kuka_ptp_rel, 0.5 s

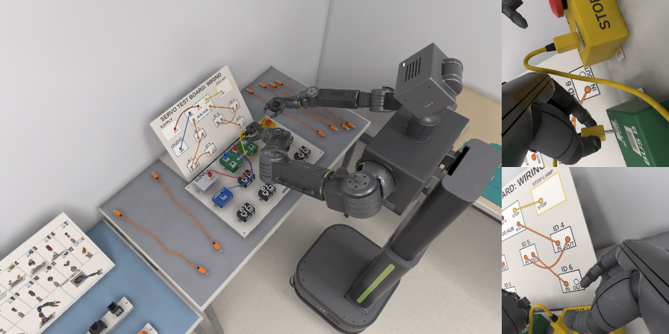R joints 37 28 -49 58 134 -26 -18, 632 -109 881, 8 93 -35, 100 -8 0, 18, tips 13 18 104, 13 61 105, 6 37 62, -8 34 55, -18 33 50. L joints 67 6 -116 64 -3 -59 47, 646 34 848, 65 58 -50, -67 74 -2, 2, tips 11 -27 104, 15 -47 106, 6 -38 53, -8 -36 47, -18 -35 43. Torso joints 789. Base. Camera -21 725 2067, 37 -40 -84, -75 -66 -2

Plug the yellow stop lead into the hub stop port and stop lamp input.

R: PTP_REL {A1 0.05, A2 -0.06, A3 0.00, A4 -0.12, A5 0.00, A6 -0.04, A7 -0.01}
R: GRIP(18.1)
L: PTP_REL {A1 -0.14, A2 0.01, A3 0.00, A4 -0.09, A5 -0.14, A6 0.05, A7 0.08}
L: GRIP(0.0)
